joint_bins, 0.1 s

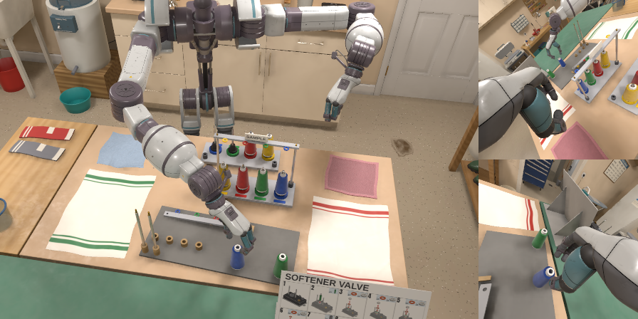R joints 96 15 -95 54 91 -45 0, 924 41 155, -1 2 -100, 77 63 1, 52, tips 21 22 153, 34 94 154, 9 94 154. L joints 99 92 -78 116 105 -63 -17, 525 454 334, 0 0 -100, -77 64 0, 15, tips 24 -33 134, 26 -82 136, 8 -55 93. Torso joints 550. Base. Camera 1786 -71 1372, -71 9 -69, 12 99 1

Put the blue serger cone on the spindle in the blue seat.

128 128 128 127 128 128 127 112 128 128 128 128 128 128 128 128 128 128 128 128 128 128 128 128 31 128 128 128 128 128 128 128 128 128 128 128 128 128
